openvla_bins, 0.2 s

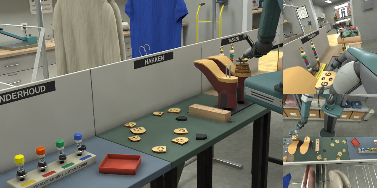R 518 -181 1978, -53 40 75, 72 -27 64, 28, tips 16 16 125, 15 74 126, 7 43 68. Base. Camera 1440, -4 -96 -28

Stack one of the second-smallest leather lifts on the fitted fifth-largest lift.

128 126 127 128 128 128 69 128 123 128 128 132 129 128 128 128 128 128 128
